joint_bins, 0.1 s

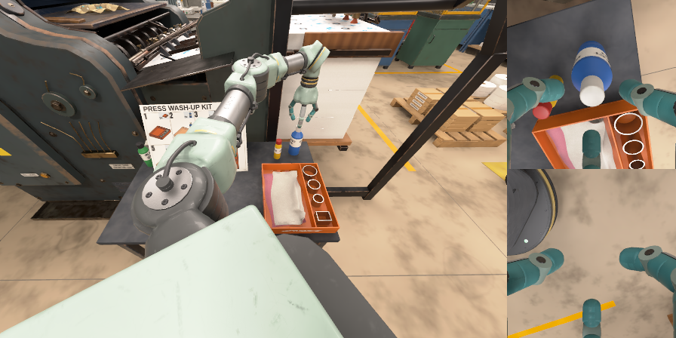R joints 122 80 -114 139 -118 111 -73, 302 -353 202, 0 -1 -100, 8 -100 1, 55, tips 0 -35 146, 31 18 146, -31 18 146. L joints 97 51 -99 47 -120 110 -55, 571 530 187, 0 -1 -100, 97 -26 0, 55, tips 0 35 147, 31 -17 147, -31 -18 147. Torso joints 267. Base. Head 60 48. Camera 64 68 601, 33 58 -75, 86 -51 0

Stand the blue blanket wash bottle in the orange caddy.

128 128 128 128 128 128 128 99 128 128 128 128 128 128 128 128 128 128 128 128 128 128 128 128 96 128 126 128 127 129 128 130 129 128 128 128 128 128 128 128
